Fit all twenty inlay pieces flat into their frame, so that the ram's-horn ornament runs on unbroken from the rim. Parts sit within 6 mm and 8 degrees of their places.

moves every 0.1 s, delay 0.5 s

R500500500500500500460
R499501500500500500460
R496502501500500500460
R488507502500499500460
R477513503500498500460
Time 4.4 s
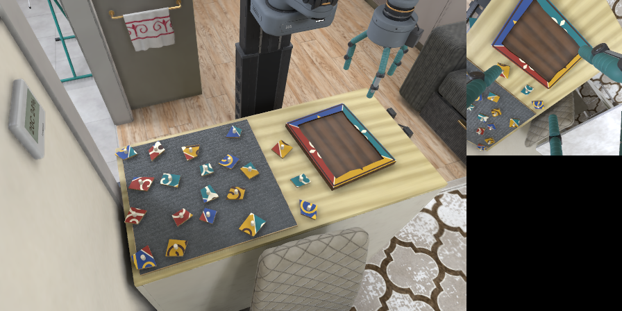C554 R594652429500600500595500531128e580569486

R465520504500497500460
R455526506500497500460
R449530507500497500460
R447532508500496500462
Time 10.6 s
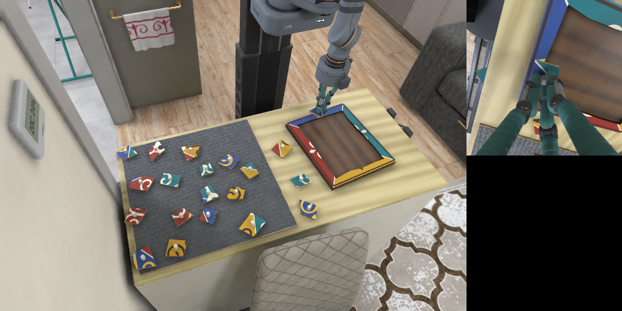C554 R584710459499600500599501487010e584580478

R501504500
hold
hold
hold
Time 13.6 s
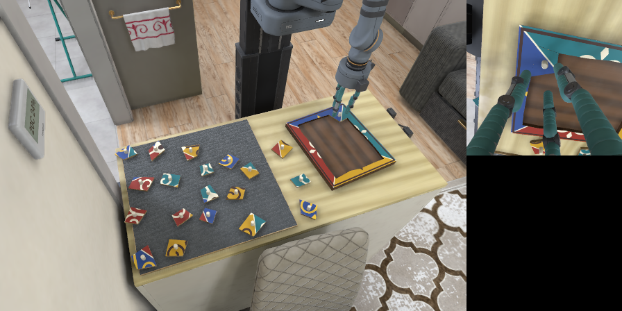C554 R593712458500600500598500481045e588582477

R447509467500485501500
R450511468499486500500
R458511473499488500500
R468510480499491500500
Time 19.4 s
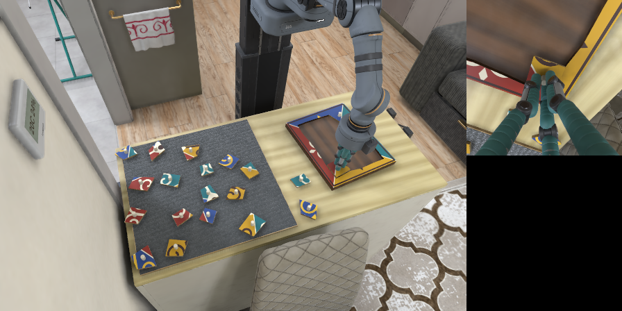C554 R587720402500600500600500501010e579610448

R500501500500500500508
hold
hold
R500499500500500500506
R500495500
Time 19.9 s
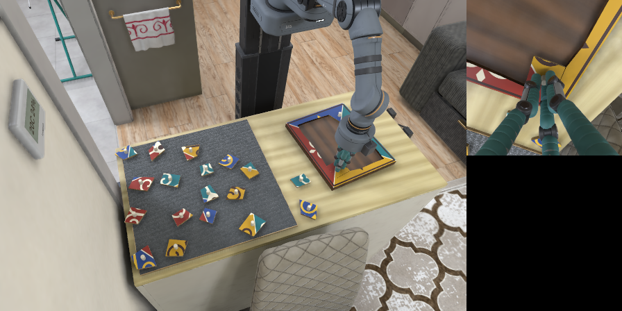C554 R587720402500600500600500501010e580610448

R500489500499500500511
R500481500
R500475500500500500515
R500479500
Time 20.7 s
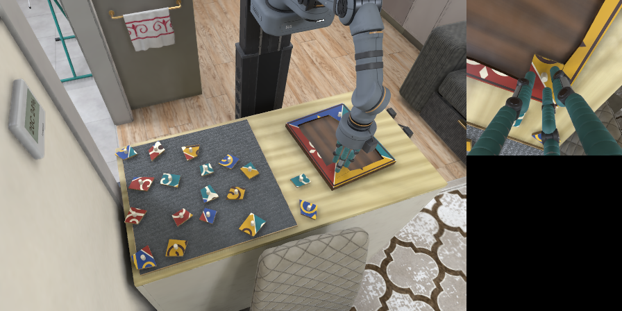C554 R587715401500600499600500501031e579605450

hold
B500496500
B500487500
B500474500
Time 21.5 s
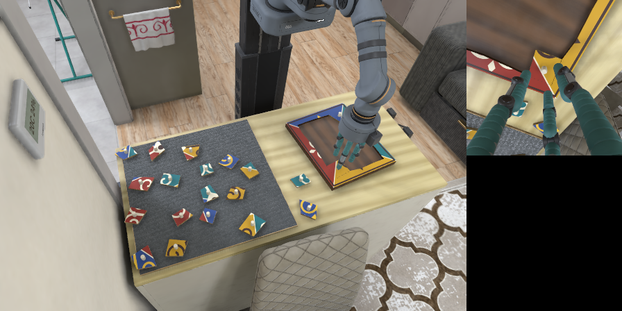C554 R585710401500600499600500501044e577603450

B500436499
B500436500
B500439500
B500445500
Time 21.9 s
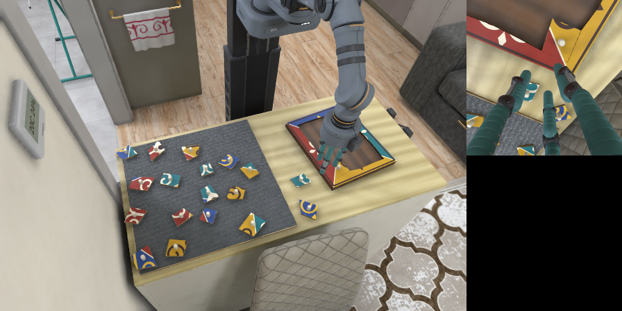C554 R566710395500600499600500501044e558603443

R501500501 B500453500
R501500501500500500500 B500463500
B500475500
B500488500
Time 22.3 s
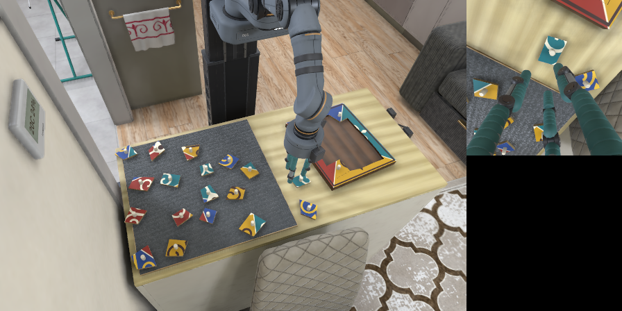C554 R540710386501600499600499501044e532603435

hold
hold
hold
hold
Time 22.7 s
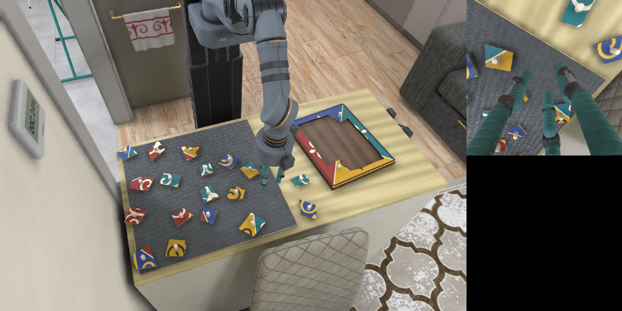C554 R523710381501600500600499501044e516603429

hold
hold
R501500500
hold
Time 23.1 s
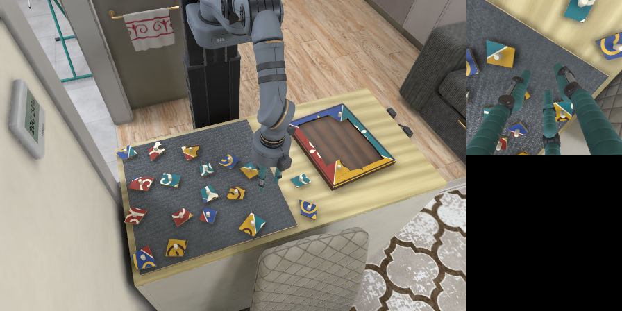C554 R524710381501600499600499501044e516603429

hold
R497500499
R493500498500499500500
R483500494499498500500
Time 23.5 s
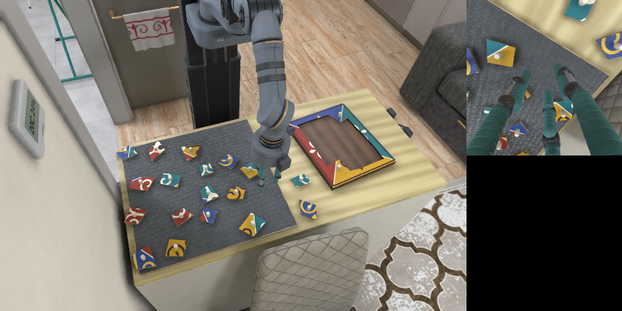C554 R523710381501600499600499501044e516603429

R471500490499496500500
R458500485499494500500
R449500482498493500500
R443500480498493500500
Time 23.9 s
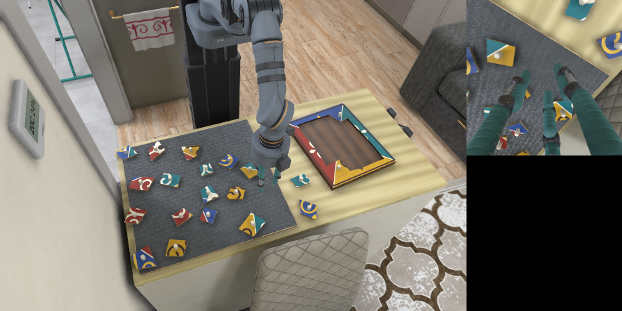C554 R521710380501600499600499502044e515603429

R442500480498493501500
R443501481497493501500
R443502480497493501500
R444504480498493501500
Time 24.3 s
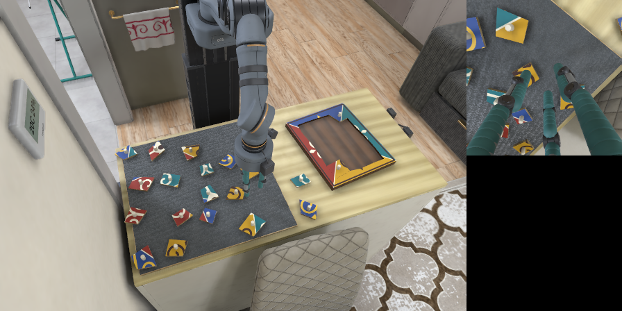C554 R506710374501600498600500510044e504604426

R446507481498493501500
R453509484498494501500
R465508488498495501500
R480505492498497500500
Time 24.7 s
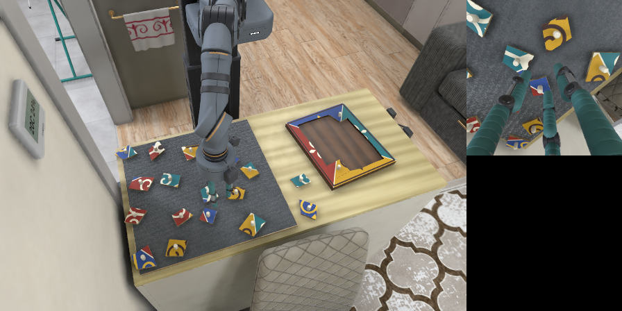C554 R481710366500600494598501520044e487610422

R491503495
R497501498
hold
R500500500
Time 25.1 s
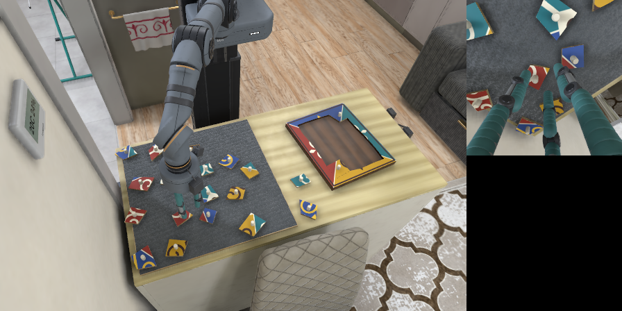C554 R461714359499600493596503529044e473621419

hold
R500501499500500501492
R500504500
R500508500500499500482
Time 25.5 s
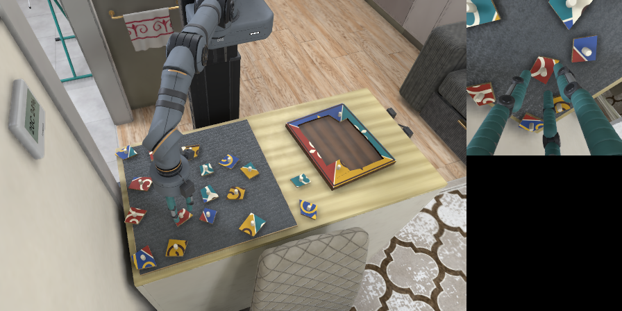C554 R458714358500600492595503530044e471623419

R499512500
R499514500500500500485
R500512500
R501508500
hold
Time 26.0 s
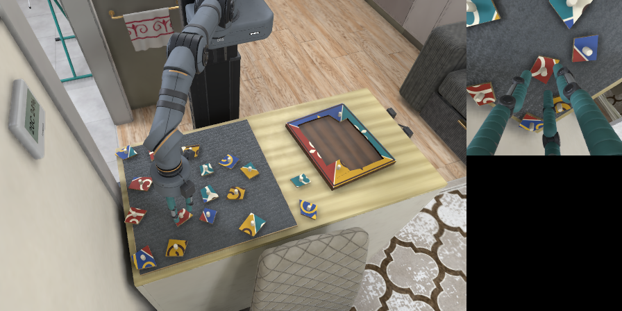C554 R458715358499600492595503530036e471624419

R500501500
hold
R500500500500500500483
R500500500
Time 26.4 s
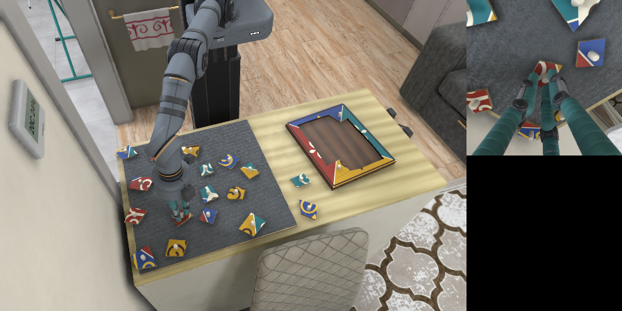C554 R458721358499600492595503530017e471628418

hold
hold
hold
hold
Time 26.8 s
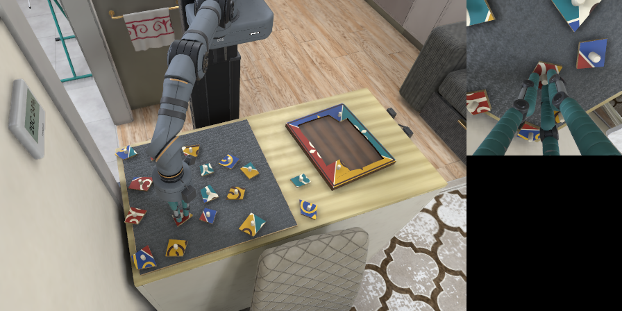C554 R458721358499600492595503530016e471628418

hold
hold
R500498500
R500494500
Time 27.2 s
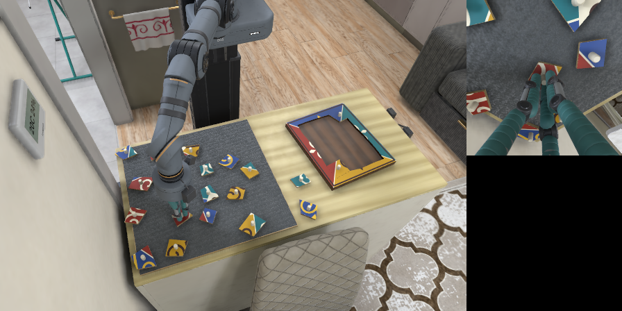C554 R458721358499600492595503530010e471628418

R501487500
R504481502
R513478506
R524478511500501500500
R539482517
R551487522501502500500
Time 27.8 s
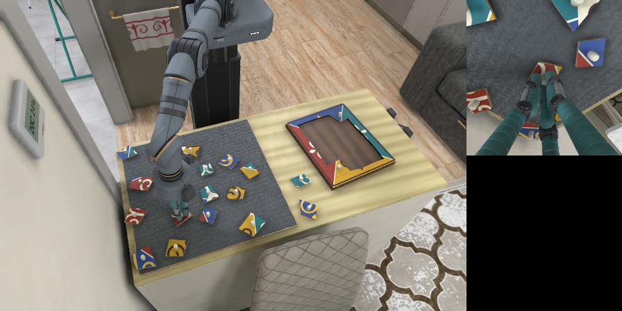C554 R458719358499600491595503530010e471625419

R559494526501503501500
R562499527501503500500
R563500528502502500500
R561500527502502500500
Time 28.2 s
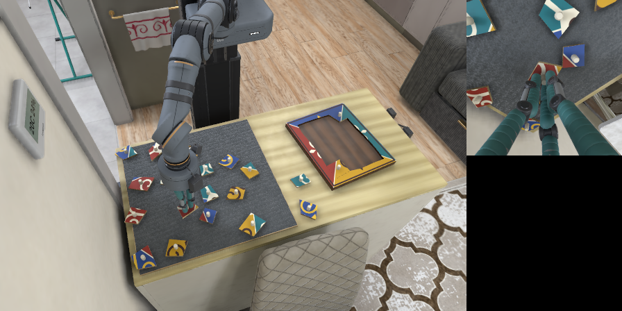C554 R468710362500600491596503529010e478611422

R561500527501503500500
R562500527
R562500527501502499500
R562500527501503499500e544496519
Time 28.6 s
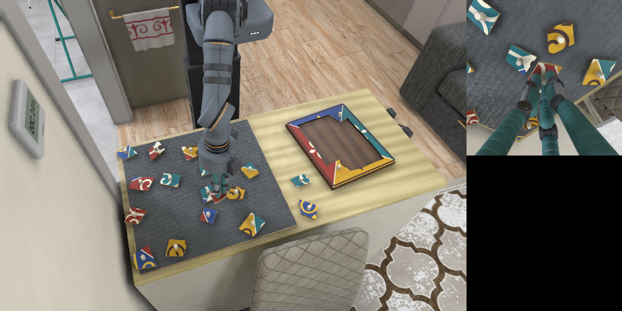C554 R494708373499600491597503526010e497600427

R562500527501503500500
R563500527
R563500527500502500500
R561501526500503499500
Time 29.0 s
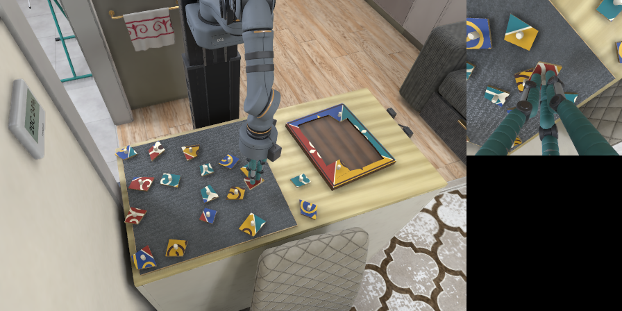C554 R521708385499600492597503522010e515595434

R561503527501502499500
R560507526501502500500
R554511523500502500500
R544513519500502499500
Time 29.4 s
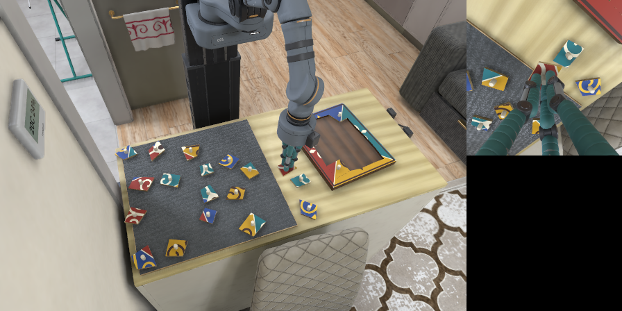C554 R547708397498600493598503519010e534594443

R530513513
R517512507
R507509502
hold
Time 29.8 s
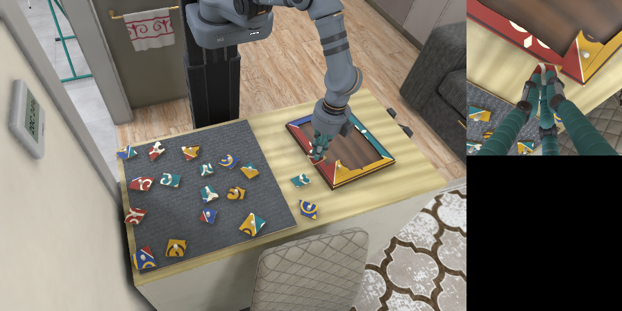C554 R573711408497600493599503515010e551599450

R500501500
hold
hold
R499502500
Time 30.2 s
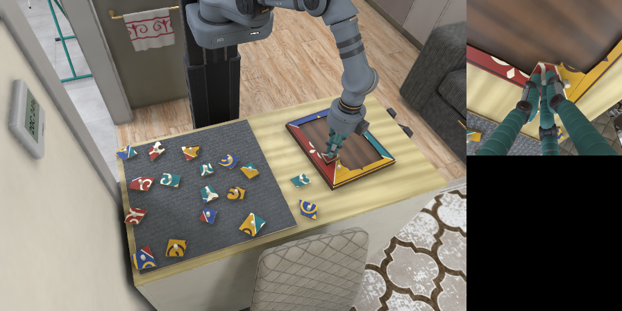C554 R582716411498600494599502514010e557603452

R499504500501501500500
R500505501502501500500
R500505500
R500506499
R500506499
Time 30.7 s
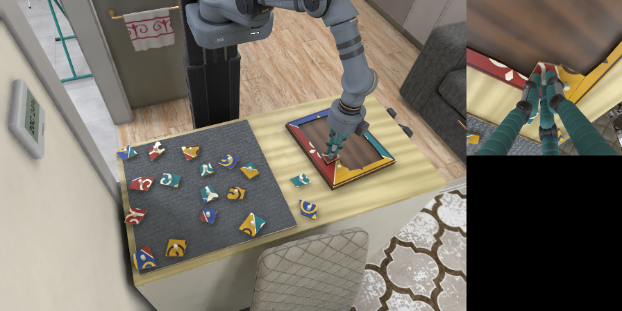C554 R582716411499600494599502514010e557604452

R500505499
R499503499
hold
hold
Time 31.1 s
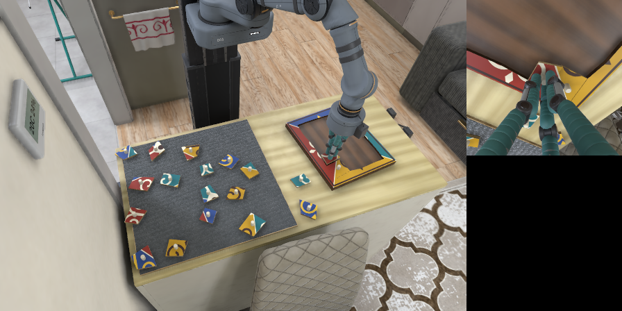C554 R581718412499600495599502513010e557606451

R500501500500500500510
R500501500500500500508
hold
hold
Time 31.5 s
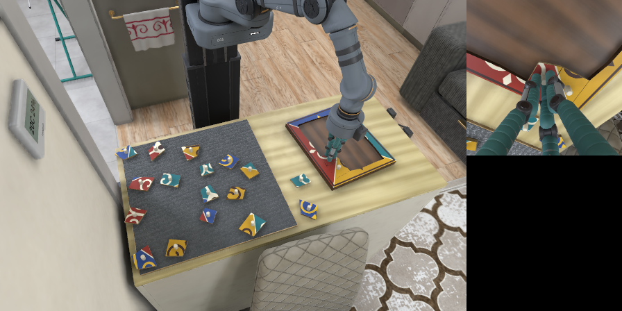C554 R581720411499600495599502513010e557607450

R500499500500500500506
R500496500
R500491500500500500512
R499484500500499500500
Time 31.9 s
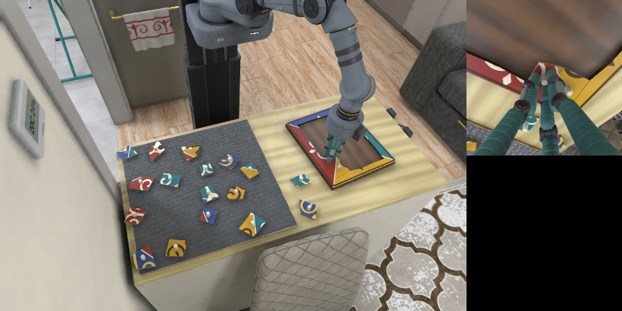C554 R581720411499600495599502513018e557607450

R497478498500498500515
R488479491501495501500
R477485483501490501500
R465495473502484500500
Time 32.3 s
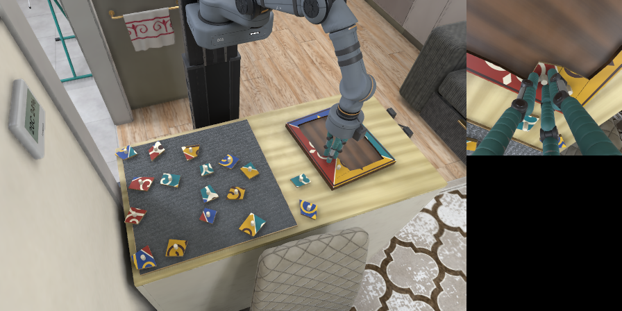C554 R581719411499600495599502513025e556606451

R455503467503479500500
R454510466503479500500
R461515471502482499500
R474514480501487499500
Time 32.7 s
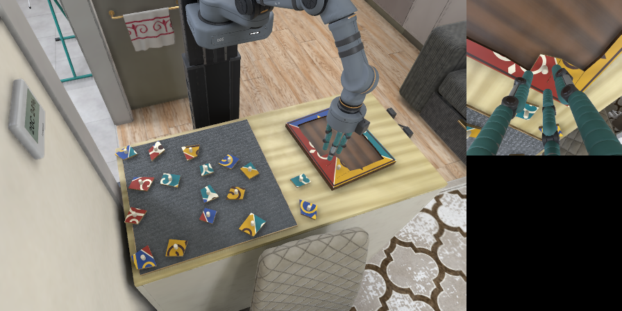C554 R578711409499600495598502519044e552600450

R486509490500493500500
R495504497
hold
hold
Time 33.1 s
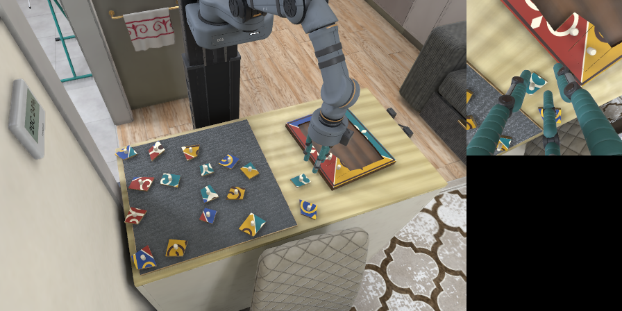C554 R560713395499600499589501546044e538605438

R500500499500500500500
hold
R500500500
R500500501500500500492
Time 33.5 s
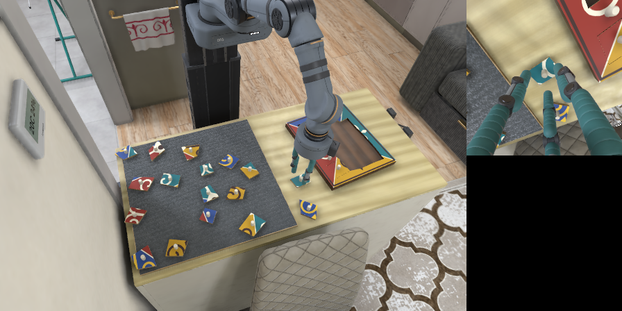C554 R554716391500600500584500554044e536607435

R500503500
R500508500500500500484
R500512500
R500515499500500500486
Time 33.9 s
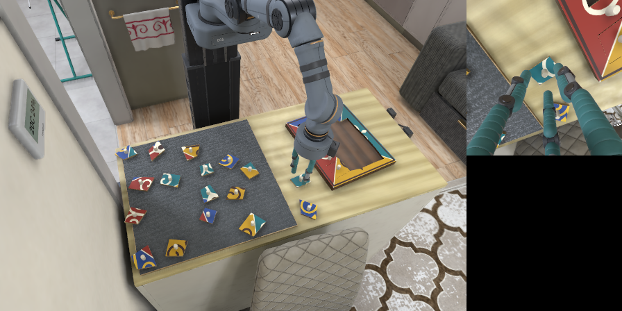C554 R554716391500600500584500554044e536607435

R500513499
R500509500
hold
hold
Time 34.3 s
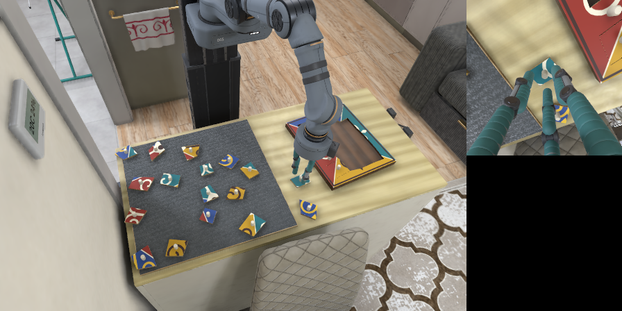C554 R554719391500600500584500554028e536609434

R500500500
R500501500500500500483
hold
hold
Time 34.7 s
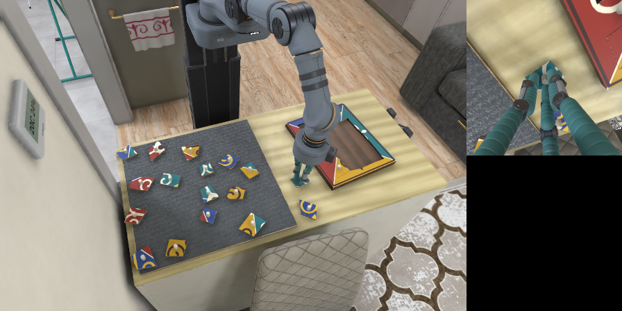C554 R554724391500600500584500554017e537612433

hold
hold
hold
hold
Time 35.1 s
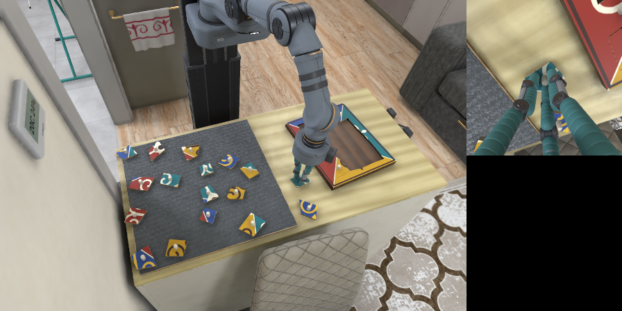C554 R554724391500600500584500554016e537612433

hold
R500497500
R500492500
R501485501
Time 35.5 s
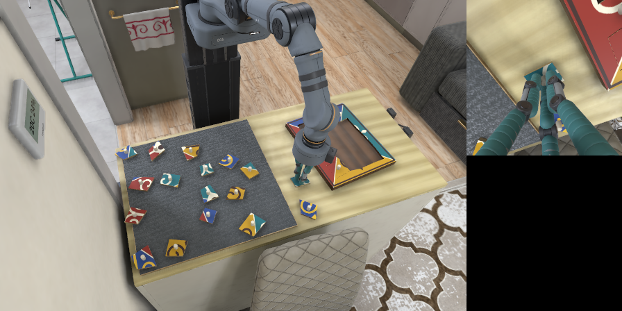C554 R554724391500600500584500554010e537612433

R503478504500502500500
R510474511500508500500
R517475520501515500500
R529479533501523501500
R538485543501530501500
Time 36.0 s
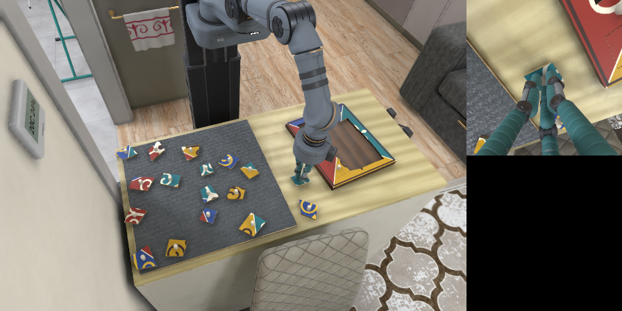C554 R554720391500600500584500554010e536610434

R543493549500534501500
R545498552500536500500
R546501553501538500500
R545501551501538500500
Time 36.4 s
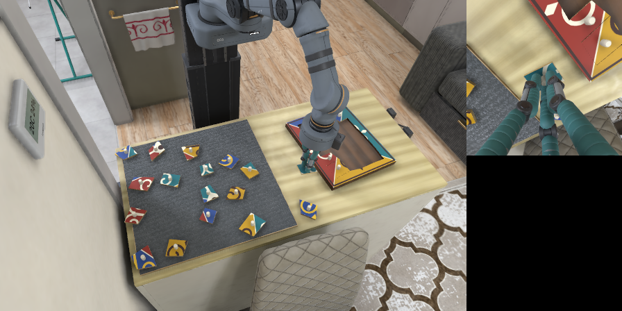C554 R562710400501600500594500535010e541600442

R545504551501537500500
R544507550500536500500
R539512545500532500500
R533515538500527500500
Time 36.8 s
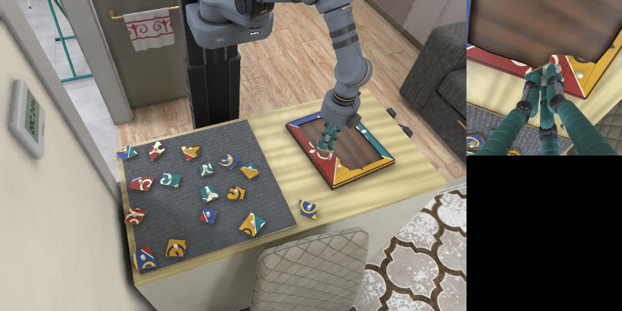C554 R581708421500600500599500483010e555595457

R522515525500519499500
R512514513500511499500
R505510505
R502504501
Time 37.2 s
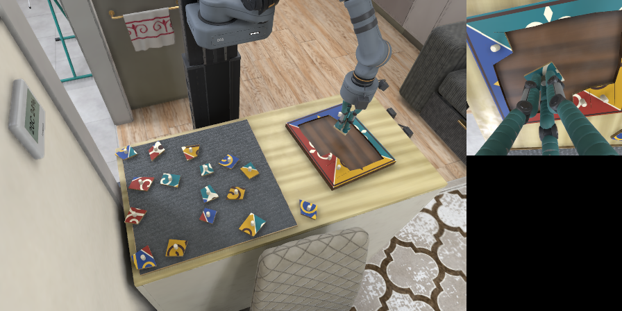C554 R599711443499600500577500436010e568597472

R500501500
R500500500500501500500
R500500500
hold
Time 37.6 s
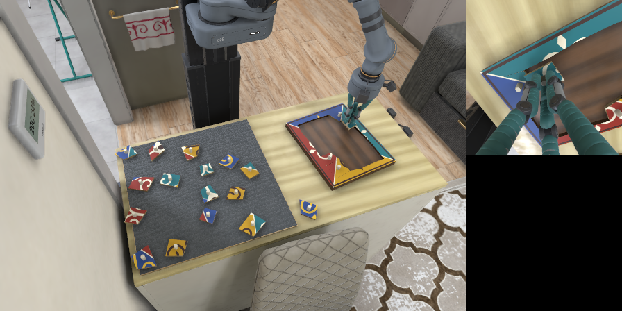C554 R606717450500600500564500423010e574601476

hold
R500502500
R500503500500501500500
R500505500
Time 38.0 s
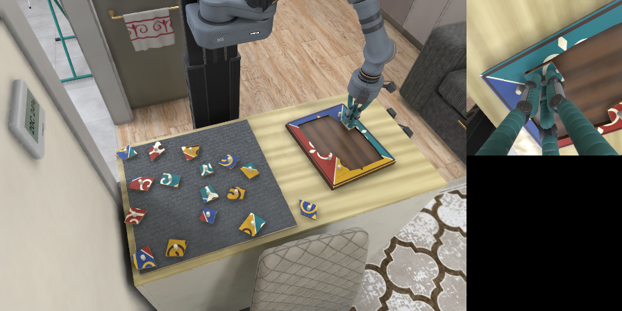C554 R606717450500600500563500422010e574601476

R500505500
R500505500
R501505501
R501505501
hold
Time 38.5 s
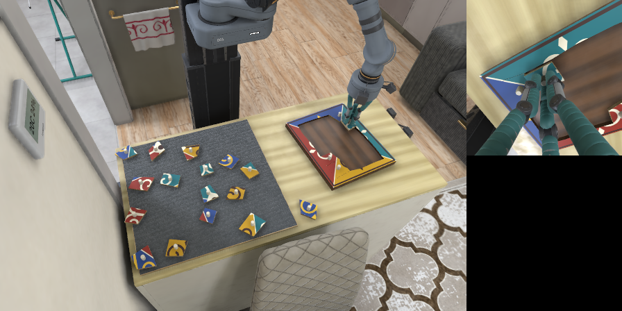C554 R606718450500600500562500422010e574602476

hold
R500501500500500500510
R500501500500500500508
hold
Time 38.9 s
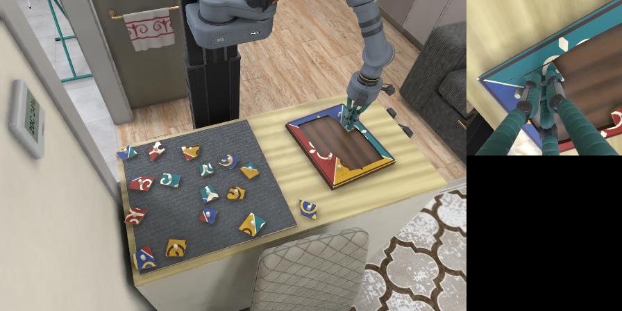C554 R606721450500600500562500422010e575604476

hold
R499499500500500500506
R500497500
R500495500500500500512
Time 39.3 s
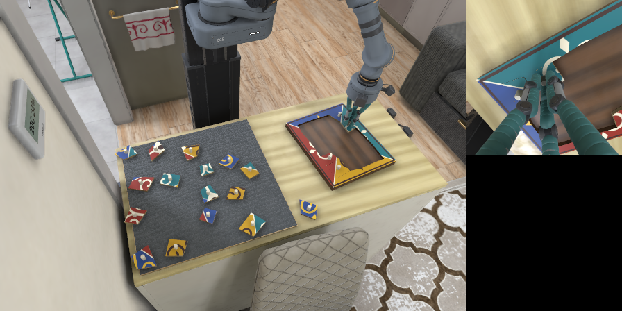C554 R606721450500600500562500422014e575604476

R499490499e496493505
R496485498500500500515
R488481496
R476481491500499500500
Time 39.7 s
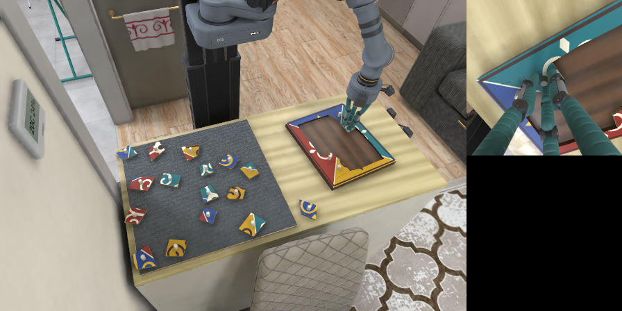C554 R606721450500600500562500422019e575604476

R462485485
R450490481500498501500
R443495479500498501500
R440498478500498501500
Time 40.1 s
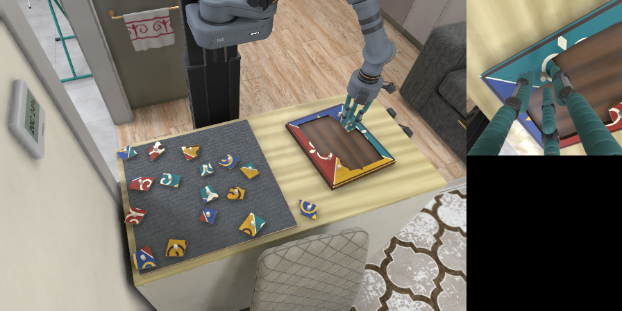C554 R605716450500600500562500422037e572599477

R439500477501498500500
R438501477501498500500
R439500477500498501500
R439500477500498501500
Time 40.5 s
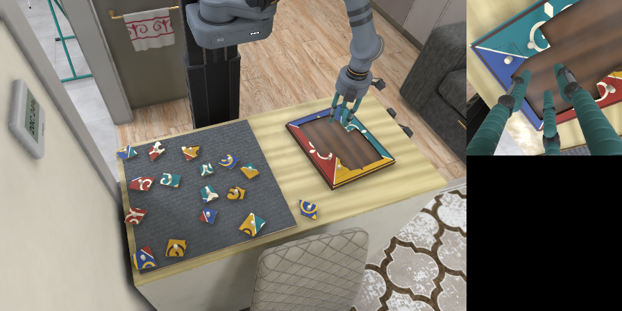C554 R587710443500600499564499423044e560590471

R439500478500498501500
R439500478500498501500
R439500477500498501500
R439500477500498501500
